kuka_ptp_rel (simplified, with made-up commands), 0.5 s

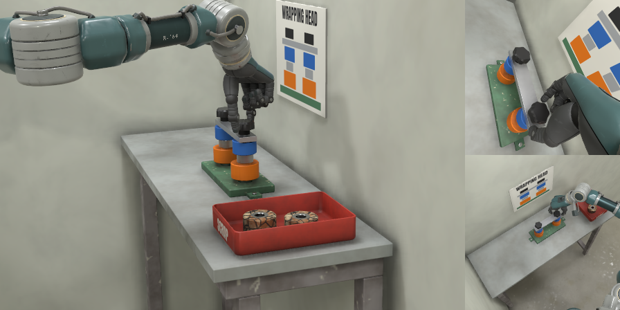R joints 85 85 -82 90 104 -58 -25, 517 -439 133, -1 0 -100, 90 44 -1, 29, tips 15 17 125, 15 78 125, 7 44 75, -10 41 66, -21 39 60. Torso joints 640. Base. Camera -349 -1557 455, 58 77 -26, 79 -61 -3

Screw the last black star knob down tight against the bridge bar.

PTP_REL {A1 -1.66, A2 -9.21, A3 3.57, A4 -18.32, A5 16.32, A6 -19.87, A7 -41.87}
GRIP(23.6)
SET_thumb({thumb_x 0.0, thumb_y 5.2, thumb_z 0.0})
SET_index({index_x -0.1, index_y -3.8, index_z 0.0})
